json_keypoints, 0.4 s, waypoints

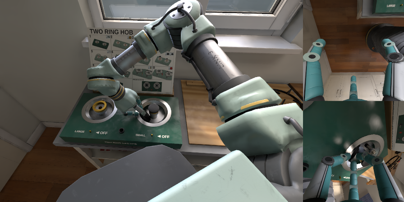R 435 -135 86, -5 -45 -89, -10 -89 45, 16, tips 0 -17 147, 14 8 147, -14 8 147. L 418 370 286, 0 0 -100, 0 -100 0, 142, tips 0 82 147, 71 -41 147, -71 -41 147. Base. Head -25 49. Camera 97 -32 558, 59 -28 -75, -43 -90 0
{"right": {"points": [441.3, -81.1, 193.1, 437.0, -118.8, 77.9, 433.4, -151.1, 94.3], "thumb": [0.0, -16.5, 146.7], "index": [13.7, 8.1, 146.6], "middle": [-13.9, 8.4, 146.8]}, "left": {"points": [418.5, 369.9, 406.4, 418.4, 288.7, 286.5, 418.3, 450.8, 286.3], "thumb": [0.0, 82.0, 146.6], "index": [71.1, -41.0, 146.5], "middle": [-71.1, -41.0, 146.5]}, "base": [0.0, 0.0, 0.000], "head": [-0.443, 0.849]}

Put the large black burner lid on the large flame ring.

{"right": {"points": [440.5, -86.7, 191.8, 436.2, -124.3, 76.4, 432.6, -156.9, 93.0], "thumb": [0.0, -16.0, 146.5], "index": [13.9, 8.3, 146.8], "middle": [-14.1, 8.6, 146.9]}, "left": {"points": [418.5, 370.3, 406.4, 418.3, 289.0, 286.5, 418.2, 451.1, 286.2]}, "base": [0.0, 0.1, 0.000]}
